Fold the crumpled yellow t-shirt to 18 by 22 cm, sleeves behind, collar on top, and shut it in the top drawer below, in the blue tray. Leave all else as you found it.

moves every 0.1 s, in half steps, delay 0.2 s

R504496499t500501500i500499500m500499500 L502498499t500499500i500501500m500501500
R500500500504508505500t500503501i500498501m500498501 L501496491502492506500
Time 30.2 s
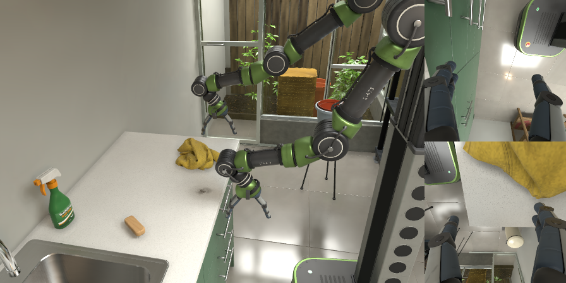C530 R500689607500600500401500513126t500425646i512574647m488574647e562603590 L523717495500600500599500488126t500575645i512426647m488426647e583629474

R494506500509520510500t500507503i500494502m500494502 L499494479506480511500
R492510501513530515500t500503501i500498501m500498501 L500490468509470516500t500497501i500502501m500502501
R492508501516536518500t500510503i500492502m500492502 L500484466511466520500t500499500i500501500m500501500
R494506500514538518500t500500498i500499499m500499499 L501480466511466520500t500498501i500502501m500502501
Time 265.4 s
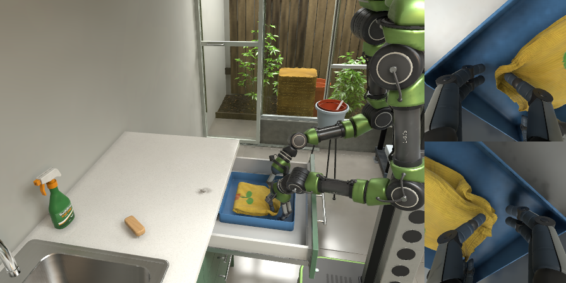C530 R562738560491599496588510547034t500474645i512526646m488525647e666661575 L555738520494599508441489580033t500525645i512475646m488474647e636660452

R500464509497496503500 L497464493503502501500
R504462522496494506500t500499500 L493460479506506504500
R508460532495492509500 L491458467509508505500t500501500
R510458535495490509500 L491458462510510507500
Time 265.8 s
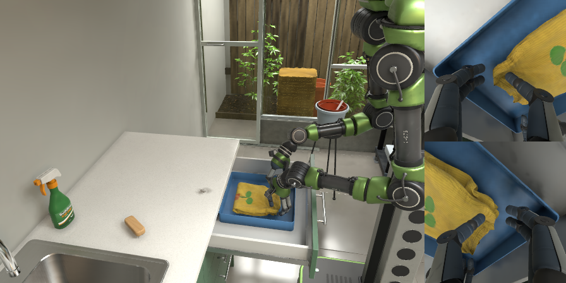C530 R562732561490599495587511548035t500474645i512526646m488526647e667660575 L554732519493599509442489580035t500526645i512474646m488474647e637660452

R511458539493490510500 L491458460510510507500
R509458538493490510500 L491460460510510507500
R506470528 L491470471507506506500
R505484515498496505500 L495484485
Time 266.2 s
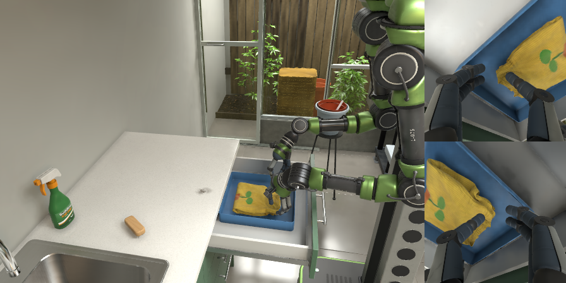C530 R563725567485598491583518552036t500473645i512526646m488526647e671659571 L552725513491598515447482583036t500527645i512474646m488474647e643659453

L498494496501502502500
R501500502500500500500
hold
hold
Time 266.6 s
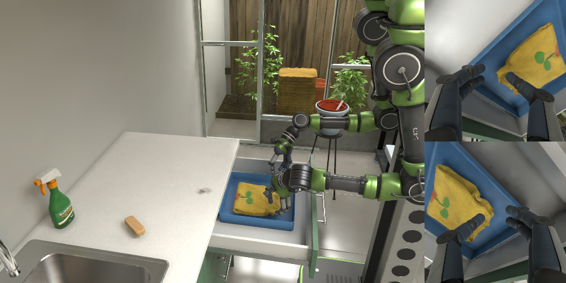C530 R564722570482598489581521554036t500473645i512526646m488526647e672659568 L551722510489598518449479584036t500527645i512474646m488474647e646658455

hold
L502500499
hold
L502502499
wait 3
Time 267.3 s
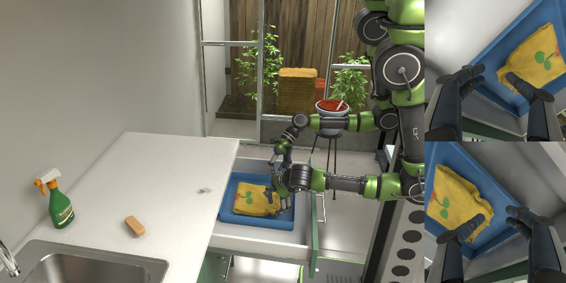C530 R564722570483598489582521554036t500473645i512526646m488526647e671659568 L551722510489598518449479584036t500527645i512474646m488474647e646658455

R499496503 L501498502496514502500
R495494504 L499494503493528503500i500501500m500501500
R494492507500498500500 L496492506490538507500i500500501m500501500
R494494507 L497492508491542509500i500500501m500501500
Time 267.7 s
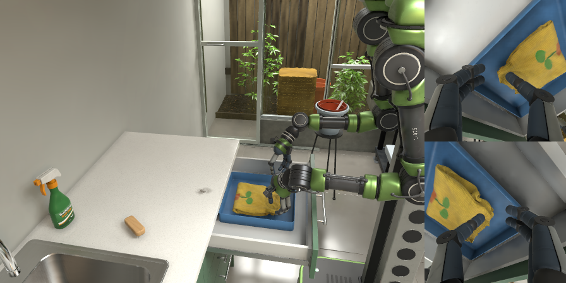C530 R564722570482598489582521554036t500473645i512526646m488526647e671659568 L551722510489598517453480586036t500527645i512474646m488474647e646658455

R494492507498498501500 L498492510492544510500i500499500m500499500
R494492507 L498492510493544510500i500501499m500501500
R495492509 L498492510493542510500t500499500m500499500
R495492509 L497490512493542510500m500501500
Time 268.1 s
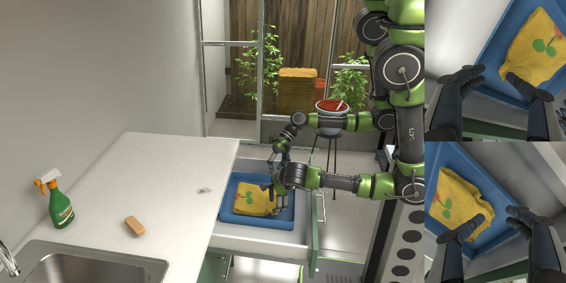C530 R562721571482598488581521555036t500473645i512526646m488526647e670659567 L551721512488598515477483596036t500527645i512474647m488475647e642659457

R493492510 L497492512494542511500m500499500
R493492508500498500500 L497492512494542511500m500501500
R495492509 L498494514496540511500
R495492509498498501500 L500494515496540511500
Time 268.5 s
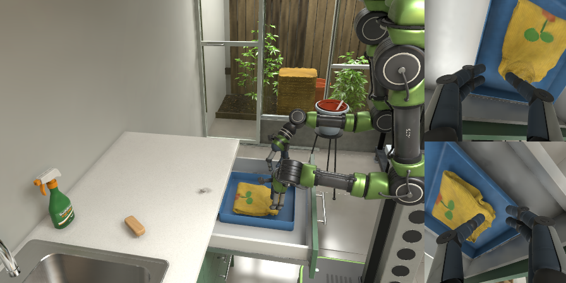C530 R561719573482598488581521555036t500473645i512526646m488526647e669660567 L550719514485598514504486599034t500526645i512475646m488475647e639661458

R495492509 L500496515496542511500
R495492509 L500496515496544511500
R495492509 L501496517496542511500t500497499i500502499m500503499
R495490509501498502500 L503498516495540509500t500501500i500499500m500500501
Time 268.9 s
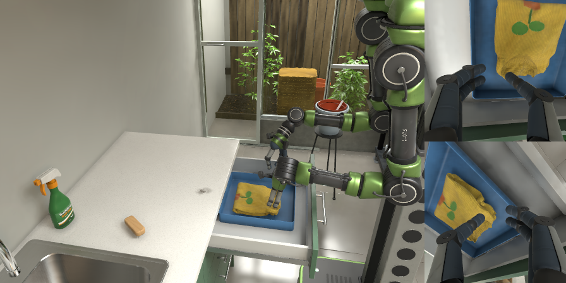C530 R560718574482598487580522555036t500473645i512526646m488526647e667660567 L550719516482597516529490595034t500526645i512475646m488476646e635661459

R495490509 L502498519495540509500t500497500i500502500m500502500
R495490509 L504500518495542509500t500501501i500499501m500499501
R495490509498498501500 L507500519493542510500t500497500i500502500m500503499
R495490509 L507502519493542510500t500501500i500500501m500499500
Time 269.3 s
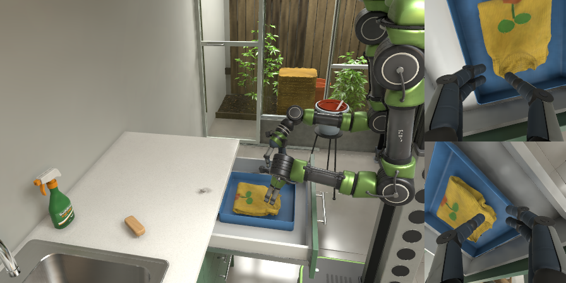C530 R559716576482597487580522556036t500473645i512526646m488526647e666660566 L550718520481597518552495585031t500525645i512476646m488477647e631662460

R496490511 L507504521493544510500
R496490511500498500500 L507504521493544510500t500501500m500499500
R496490511 L510506522493542510500
R496490511499498503500 L512508521493540508500
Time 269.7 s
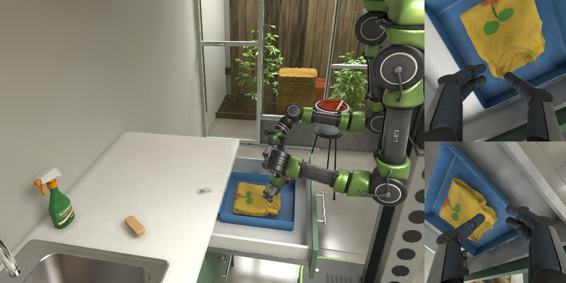C530 R558715578482597486579523557036t500473645i512526646m488526647e664661566 L551719523480596519573502568032t500525645i512476647m488477647e627663461

R496490511499498503500 L514508520492540506500
R496490511 L514510520490542507500i500501499
R496490511500498500500 L514512520488542508500t500499500
R497488512500498500500 L514512522488542508500
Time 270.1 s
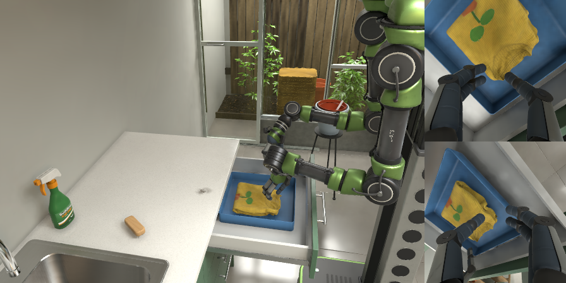C530 R557713580481597485578524558036t500473645i512526646m488526647e662661566 L553720527480596520587508548032t500525645i512476647m488477646e623663463

R497488512 L516514521486542508500
R497488512501498502500 L516516521485542507500
R496488511 L516516521484540508500t500497499i500502499m500503499
R497488512499498503500 L517516518482538508500t500501500i500499500m500500501
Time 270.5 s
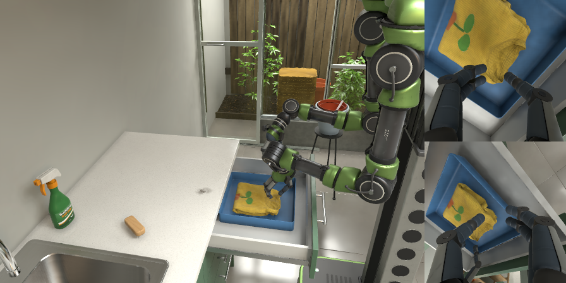C530 R556712582481597485578524558036t500473645i512526646m488526647e660662566 L555723531480596518596516523030t500524645i512477646m488477646e619664465

R497488512 L517516518483538510500t500497500i500502500m500502500
R499490512498498501500 L517516518481538511500t500500501i500500501m500500501
R499490512500498500500 L518516520481536511500t500497500i500502500m500503499
R499490512501498502500 L515514519482534513500t500501500i500500501m500500499
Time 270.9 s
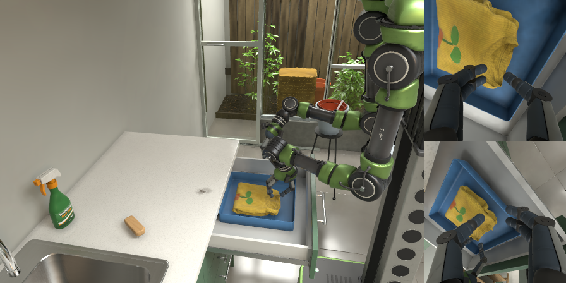C530 R555710584480597485577525559036t500473645i512526646m488526647e658662566 L557726534478597512597522498028t500523645i512478646m488478647e615664468

R499492507501498502500 L510510513486524508500t500501500m500499500
Li500499500m500499500
L503500501
hold
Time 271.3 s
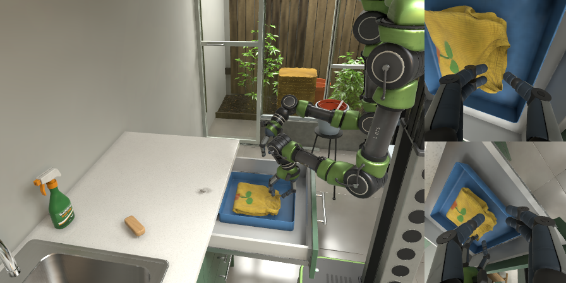C530 R555708586479597484576526560036t500473645i512526646m488526647e657662567 L560729537474596507594527478028t500523645i512478647m488478646e613663471

hold
R502498499
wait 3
L502506499
L502514499
L502520499
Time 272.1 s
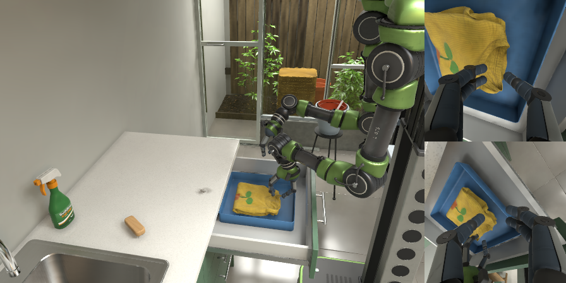C530 R555708586479597484576526560036t500473645i512526646m488526647e657662567 L560729537474596507593527477028t500523645i512478646m488478646e613663471

L501522502
L501522502
L503522501
L502522499
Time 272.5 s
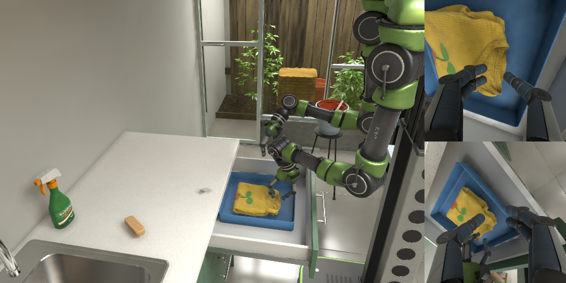C530 R555708586479597484576526560036t500473645i512526646m488526647e657662567 L560732537474596506593527477028t500523645i512478646m488478646e612663471

L502522499t500497500i500503500m500502500
L500516500t500495498i500504499m500503499
L498510501t500497500i500503500m500502500
L496504500t500497500i500504500m500504500
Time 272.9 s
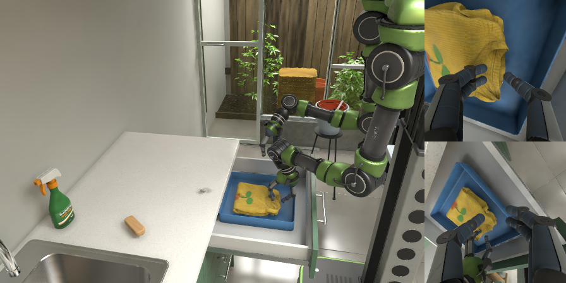C530 R555708586479597484576526560036t500473645i512526646m488526647e657662567 L560736538474596506593527477027t500523645i512478646m488479646e612663472

L496502500t500498501m500503501
L494502501t500497501i500504501m500504501
L494502501t500496500i500504500m500504500
L494502501t500495500i500505500m500505500
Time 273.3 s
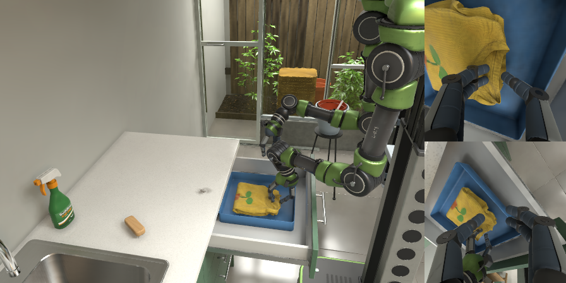C530 R555708586479597484576526560036t500473645i512526646m488526647e657662567 L559737538474596506593527477019t500518645i512482646m488482646e611663473

L496502500t500495500i500505500m500505500
L496502500t500496500i500505500m500505500
L496502500t500495500i500505500m500505500
Lt500495500i500505500m500505500
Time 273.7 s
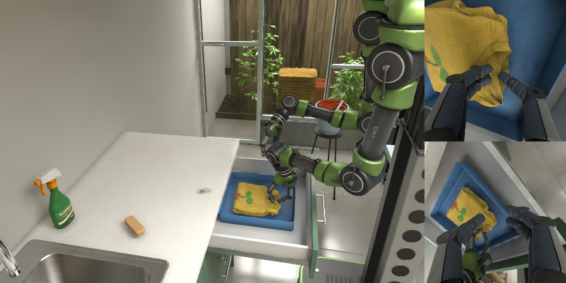C530 R555708586479597484576526560036t500473645i512526646m488526647e657662567 L558738538474596507593527477009t500513645i512487647m488487647e611663473

Lt500495500i500505500m500505500
Lt500495500i500505500m500506500
Lt500495500i500506500m500506500
Lt500495500i500506500m500506500
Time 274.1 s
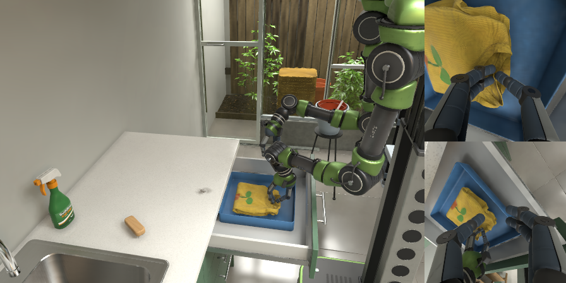C530 R555708586479597484576526560036t500473645i512526646m488526647e657662567 L557738538474596507593527477000t500508645i512493647m488492647e610663474

Lt500493497i500505498m500507497
Lt500480489i500515492m500517491
Lt500470480i500523486m500526485
L502494499t500469478i500525485m500528484
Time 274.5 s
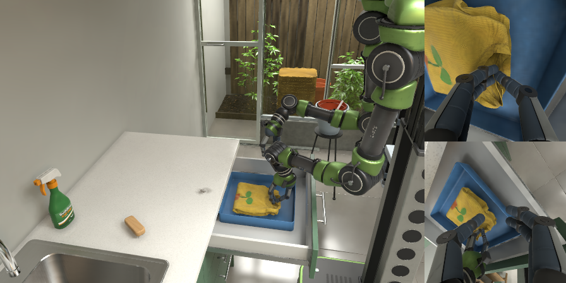C530 R555708586479597484576526560036t500473645i512526646m488526647e657662567 L557738538474596507593527477000t500506647i512497648m488494648e610663474

L504486498
L505482497t500472480
L507482497i500520487
L510484498
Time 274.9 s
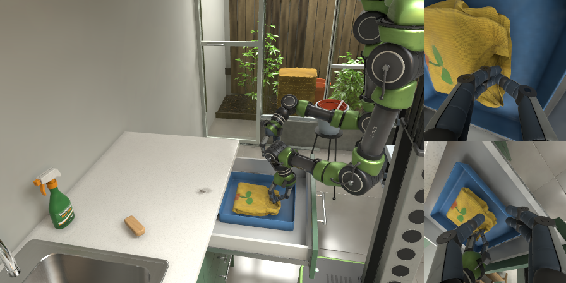C530 R555708586479597484576526560036t500473645i512526646m488526647e657662567 L557737538474596507593527477000t500501644i512502645m488497647e610663474

L513484499501500502500t500473481
L514486498
L515488495499500503500
L517488494499500503500
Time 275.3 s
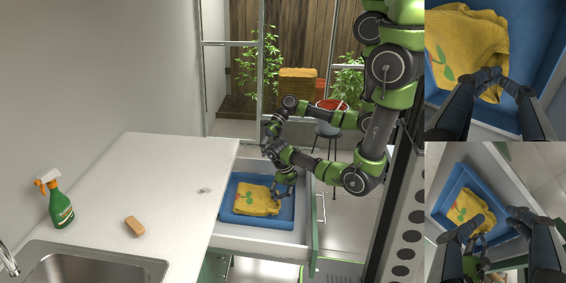C530 R555708586479597484576526560036t500473645i512526646m488526647e657662567 L558734538473596507593527477000t500501644i512503645m488497647e611663473

L515488495
L512492497501500502500
hold
hold
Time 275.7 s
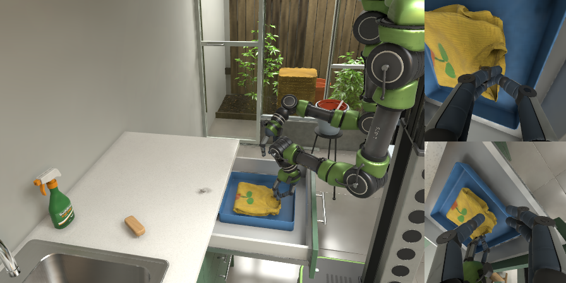C530 R555708586479597484576526560036t500473645i512526646m488526647e657662567 L561732537472596506593529477000t500501644i512503644m488497647e613663470

hold
hold
hold
hold
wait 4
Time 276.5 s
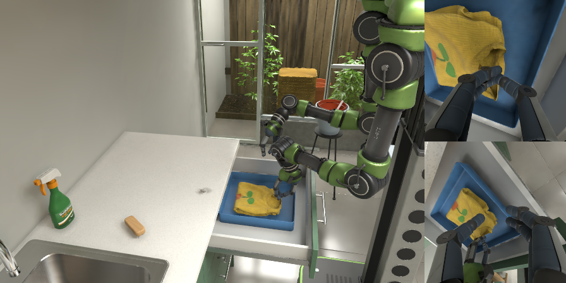C530 R555708586479597484576526560036t500473645i512526646m488526647e657662567 L561732537472596507593529477000t500501644i512503644m488497647e614664470

hold
L502498499
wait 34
L505498497
L510498498
L512498497
L512498497
L512496497
L514496496
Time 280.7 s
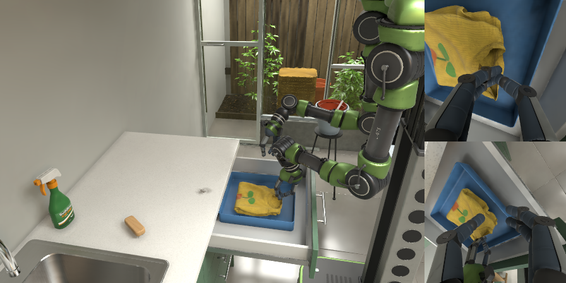C530 R555708586479597484576526560036t500473645i512526646m488526647e657662567 L563732537472596507593529477000t500501644i512503644m488497647e614664469

L514496496
L514496496
L512496497
L512498497
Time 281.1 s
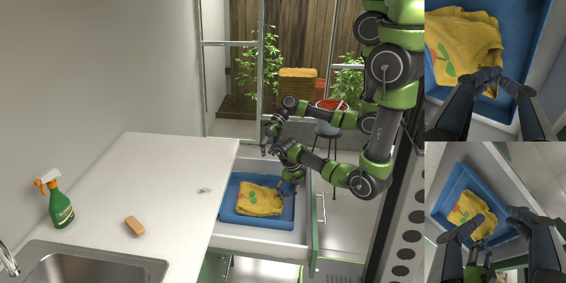C530 R555708586480597484576526560036t500473645i512526646m488526647e657662567 L564731536472596507593529477000t500501644i512503644m488497647e615664468

hold
L505498497
hold
hold
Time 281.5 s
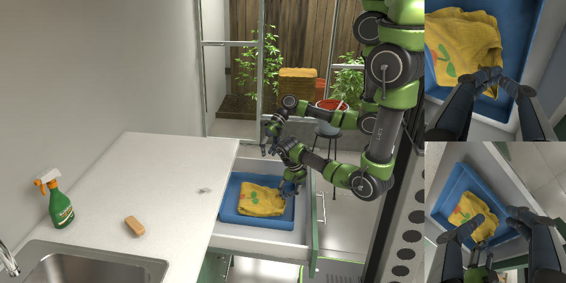C530 R555708586480597484576526560036t500473645i512526646m488526647e657662567 L566731536472596507593529477000t500501644i512503644m488497647e616664467

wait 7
L502498499499500498500t500476484i500516490m500523487
L504498498500500496500t500487492i500507495m500513492
L504496498500500496500t500508500i500488501m500494498
L504496498500500496500t500507502i500491502m500496500
L504496498498500496500t500517503i500485502m500487501
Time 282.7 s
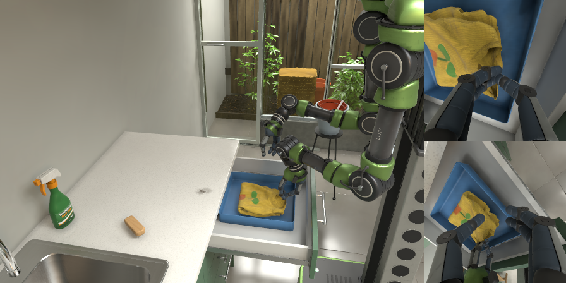C530 R555708586480597484576526560036t500473645i512526646m488526647e657662567 L566731536473596507593528477000t500501644i512502645m488497647e616664467

L505496497t500521503i500485502m500485500
L504494498t500514501m500488500
L504492498t500504500m500495500
hold
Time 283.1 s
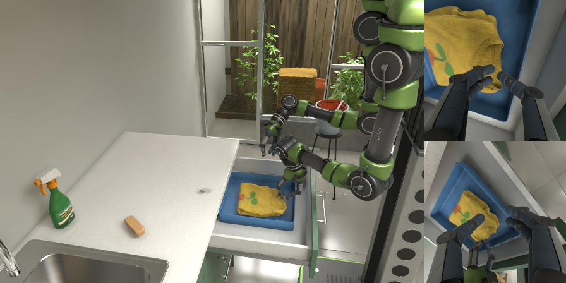C530 R555708586480597484576526560036t500473645i512526646m488526647e657662567 L567730536475597506594526477012t500516646i512488647m488486647e616664468

Lm500501500
hold
Lt500499500m500501500
hold
hold
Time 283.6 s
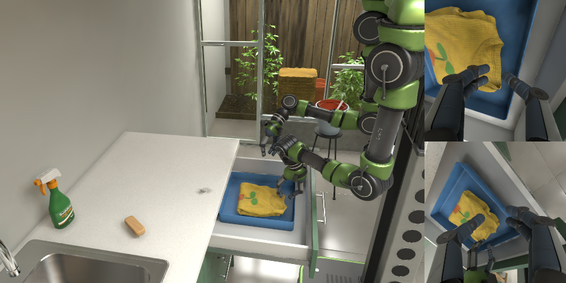C530 R555708586480597484576526560036t500473645i512526646m488526647e657662567 L567729536475597506594526477020t500519646i512482647m488482647e616664467

hold
L503486497503500505500i500499500
L506472493502500510500t500501500m500499500
L510460489504500514500
L515456484504500514500t500502500i500498500m500498500
L521456479503500516500
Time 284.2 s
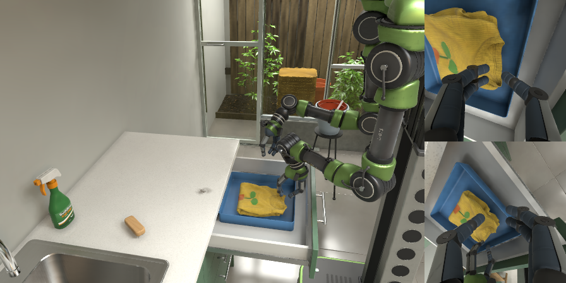C530 R555708586480597484576526560036t500473645i512526646m488526647e657662567 L567727535472596507593529477021t500519646i512482647m488482647e617664466

L526456475504500518500t500502500i500498500m500498500
L530456469504500518500
L534456464504500518500t500502500i500498500m500498500
L540458462504500518500
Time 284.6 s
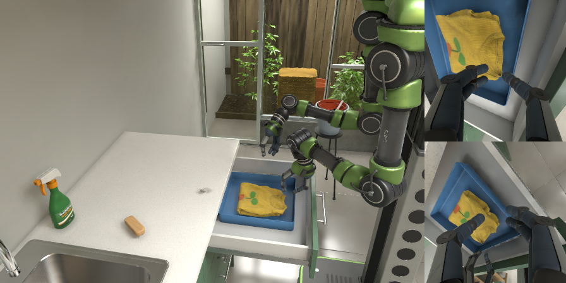C530 R555708586480597484576526560036t500473645i512526646m488526647e657662567 L571719532463592509590539478025t500521646i512480647m488480647e621663459

L545460459504500518500t500502500i500498500m500498500
L555466457503500516500
L565470455504500514500t500502500i500498500m500498500
L573476453503500512500
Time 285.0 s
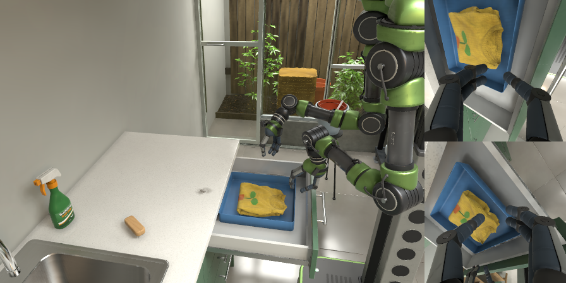C530 R555708586479597484576526560036t500473645i512526646m488526647e657662567 L577711525453587511585549479029t500523646i512478647m488478647e626661447

L579480451503500512500t500502500i500498500m500498500
L581482452503500512500
L578484453502500510500
L555488466
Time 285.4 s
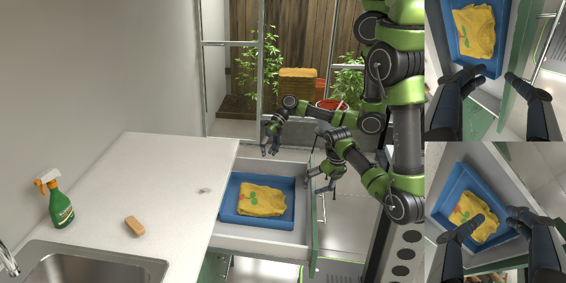C530 R555708586479597484576526560036t500473645i512526646m488526647e657662567 L590707517446583513581556480032t500525646i512476647m488476647e626656431

hold
L509498496500500500500
hold
hold
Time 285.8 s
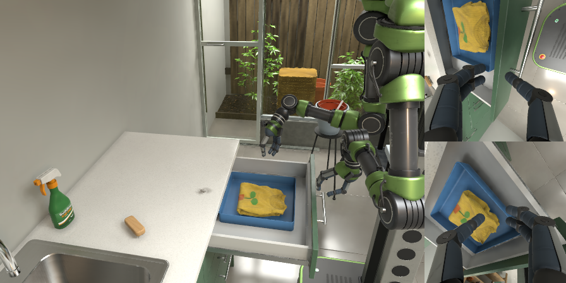C530 R555708586479597484576526560036t500473645i512526646m488526647e657662567 L598705511443581514579559481034t500526646i512475647m488475647e617652421

R492512482498486501500t500496500i500504500m500504500
R481524464496474502500
R474534453495464503500t500493500i500507500m500507500
R473536451493462503500t500496500i500503500m500504500
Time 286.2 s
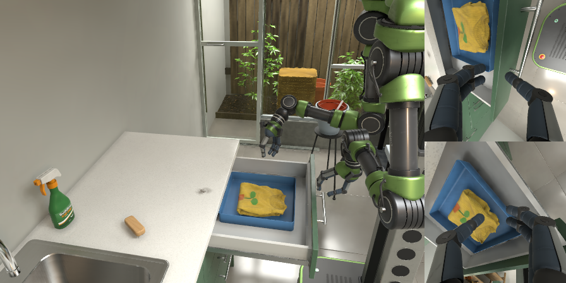C530 R554709584480597483573526563039t500471645i512528646m488527647e656662567 L598705511443581514579558481034t500526646i512475647m488475647e616652421

R475536450494462505500t500492500i500508500m500508500
R475536450494462505500t500496500i500504500m500504500
R475536450494462505500t500492500i500509500m500509500
R475534450493460503500t500497500i500504500m500504500
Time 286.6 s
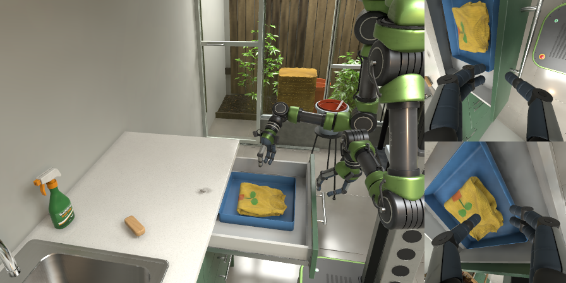C530 R549716576483595476556530577053t500464645i512534646m488534647e650663571 L598705511443581514579558481034t500526646i512475647m488475647e616652421

R474534448493460503500t500491500i500509500m500509500
R476534452495462503500
R481534464496474502500
R492532482
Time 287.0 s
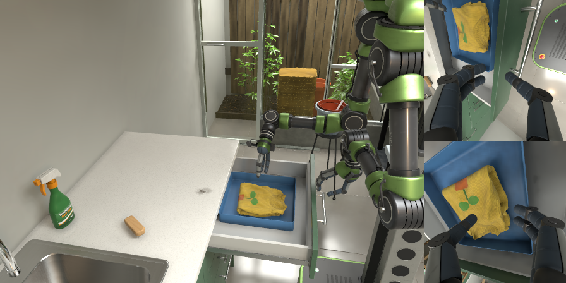C530 R544722566487594468536534587067t500457645i512542647m488542647e641664574 L598705511443581514579558481034t500526646i512475647m488475647e616652421

R498530492
R502530495
R502530495
R500530496
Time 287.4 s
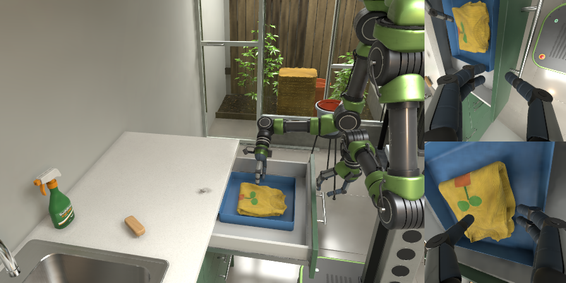C530 R542728563490594466528535589074t500454645i512545646m488545647e635663576 L598705511443581514579558481034t500526646i512475647m488475647e616652421

R500524496
R499520494
R500518491
R500516491
